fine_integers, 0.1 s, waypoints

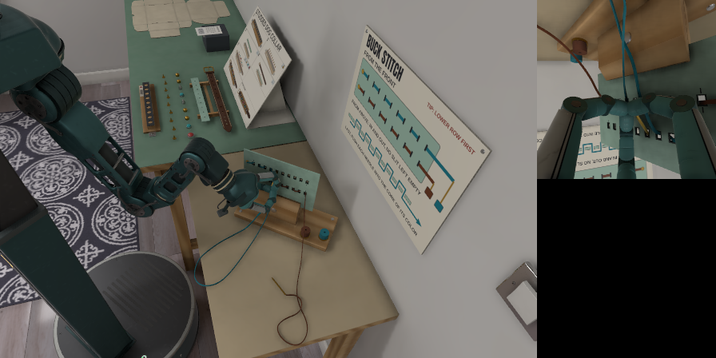R 350 -420 145, 77 -37 -52, 62 62 48, 0, tips 0 -5 138, 8 5 136, -7 4 138. Base. Camera -194 -753 889, 56 37 -74, 59 -81 4
34992,-41972,14485,10586,18308,898,0,0,-525,13827,811,468,13601,-659,381,13808,0,0,0

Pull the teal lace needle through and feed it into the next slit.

35034,-41959,15177,10647,18343,826,0,0,78,13324,479,308,13344,93,8,13325,-2,2,1
